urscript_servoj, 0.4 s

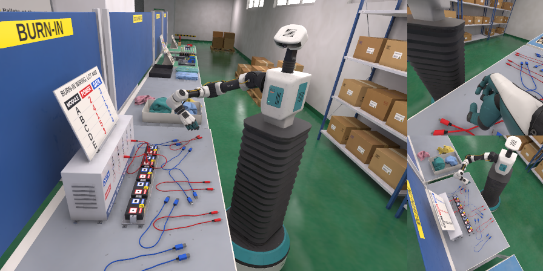R joints 2 65 98 112 -104 -53, 275 -393 963, -48 11 -87, 21 98 0, 11, tips 17 29 106, 18 66 107, 6 43 75, -10 40 66, -22 39 60. Torso joints 402. Base. Camera 1266 618 1619, -65 -62 -44, -71 70 8
servoj([0.0421, 1.1394, 1.7088, 1.9488, -1.8104, -0.9209])
rq_move(226)
set_thumb([0.017, 0.029, 0.106])
set_index([0.018, 0.066, 0.107])
set_middle([0.006, 0.043, 0.075])
set_ring([-0.010, 0.040, 0.066])
set_little([-0.022, 0.039, 0.060])
set_torso([0.402])
set_base([0.000, 0.000, 0.0000])

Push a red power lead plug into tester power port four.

servoj([0.0445, 1.1368, 1.7096, 1.9468, -1.8121, -0.9181])
rq_move(225)
set_thumb([0.017, 0.028, 0.106])
set_index([0.017, 0.065, 0.107])
set_ring([-0.010, 0.040, 0.065])
set_little([-0.021, 0.039, 0.060])
set_base([-0.045, -0.035, 0.0350])
